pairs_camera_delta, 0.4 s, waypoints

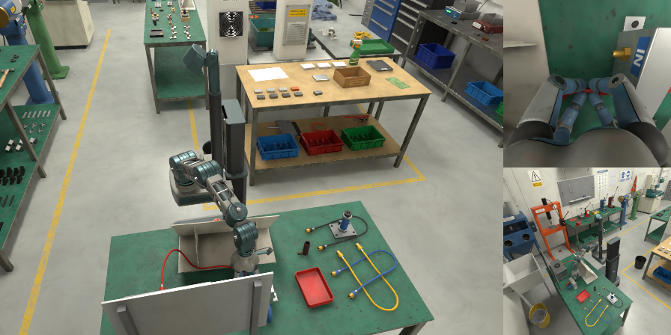R -29 438 1345, -3 78 62, -53 51 -67, 13, tips 0 -15 156, 17 0 157, 0 17 157, -15 0 156. Base. Camera 1271, 4 -75 -66

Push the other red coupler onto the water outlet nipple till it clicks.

position x=+0 y=-1 z=+0 rotation rx=-0.1 ry=+0.1 rz=+0.0 grip=+23 thumb thumb_x=+0 thumb_y=-13 thumb_z=+2 index index_x=+10 index_y=+0 index_z=+0 middle middle_x=+0 middle_y=+11 middle_z=+0 ring ring_x=-13 ring_y=+0 ring_z=+2
